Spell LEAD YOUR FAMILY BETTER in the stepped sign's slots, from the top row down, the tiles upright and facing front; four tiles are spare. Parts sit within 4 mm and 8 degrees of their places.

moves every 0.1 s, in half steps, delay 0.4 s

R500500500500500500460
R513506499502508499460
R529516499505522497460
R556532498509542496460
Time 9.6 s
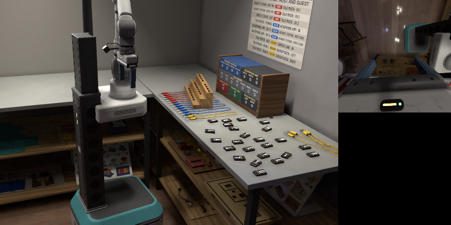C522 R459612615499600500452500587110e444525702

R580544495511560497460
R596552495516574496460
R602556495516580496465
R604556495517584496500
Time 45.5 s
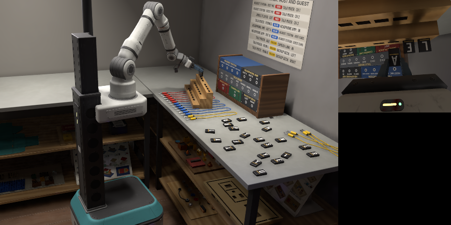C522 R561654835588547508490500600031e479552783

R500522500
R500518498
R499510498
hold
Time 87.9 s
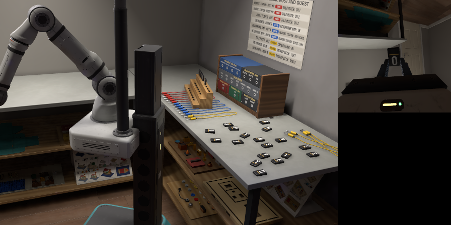C522 R285645635430537561434500425031e373546618

R500500502 B498508401
B498507397
R502500500 B499505393
B499504388
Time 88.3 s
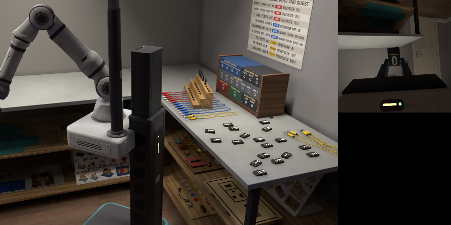C522 R286645660441537572422500437031e371546629

R501500502 B499503383
B499501380
B500498379
B501497375
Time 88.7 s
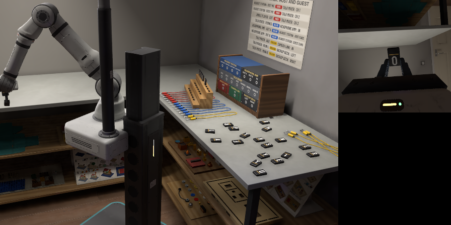C522 R294646692457537582411500454031e370546643

R500500500 B501496370
B502493370
B501492368
R500500500 B500491365
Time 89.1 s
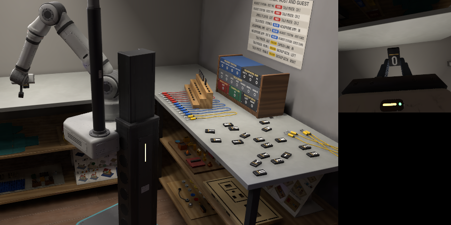C522 R310646725478538590403500476031e372546659

B501487366
B501485367
B499486363
R497498495 B499482364
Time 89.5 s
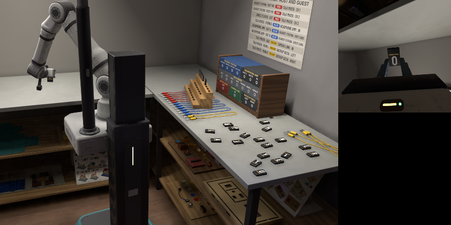C522 R335646756502537593400500502031e378546676

B500478370
B498479367
B500476365
B504472372
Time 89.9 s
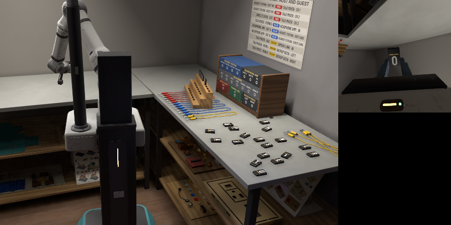C522 R367645781526537589404500528031e389546693

B502474374
B502473376
B507466398
B504470413
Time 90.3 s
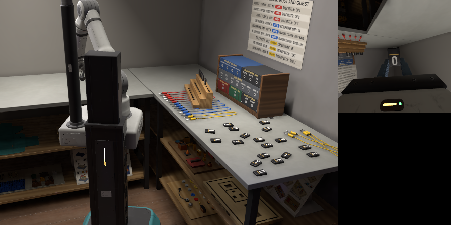C522 R405645796548537580414500551031e403546705

R484496496 B502470413
B503464425
B500465424
B499464416
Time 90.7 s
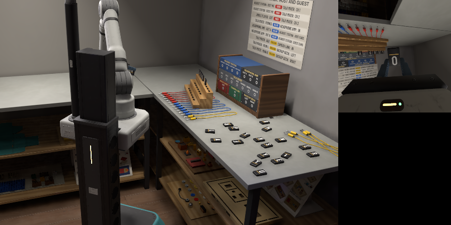C522 R453646802569538562433500574031e423546715

B501460421
B499462424
B498461422
R496498499 B500457433
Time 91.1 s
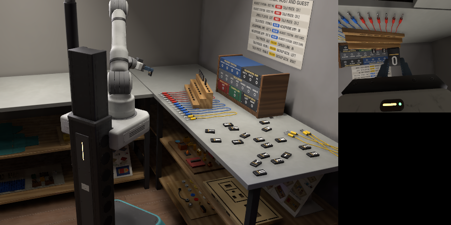C522 R480645799579537548448500585031e437546720

B498458438
B497457440
B499455449
R504502499 B498454454
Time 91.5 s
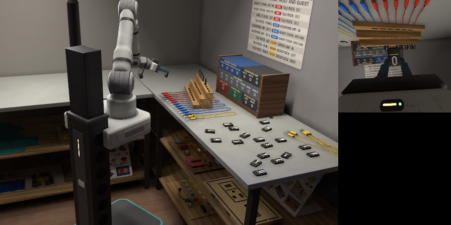C522 R506645793586537534463500593031e451546721

B497454460
B497453468
R500500500 B497452472
B496452478
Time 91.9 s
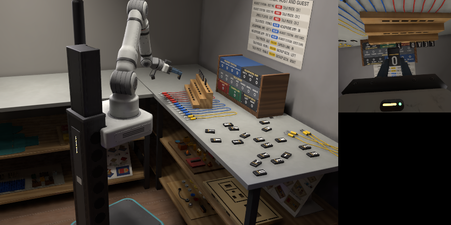C522 R526646784590538523475500597031e462546721

B496451483
R498498500
hold
hold
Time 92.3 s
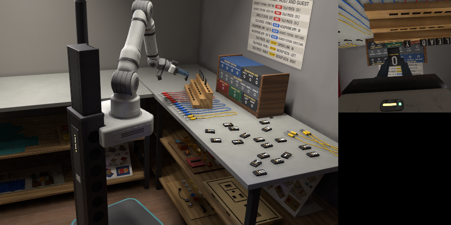C522 R535646780591538517482500598031e467546720

hold
R500500500500498500500
hold
hold
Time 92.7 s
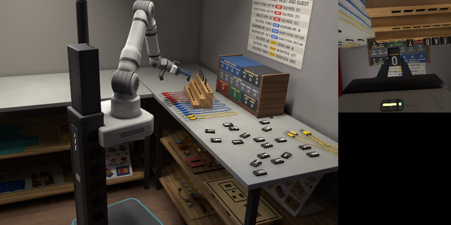C522 R537646778591537515484500599031e469546720

hold
hold
R520502509500502500500 B500500500
R543506519500504500500
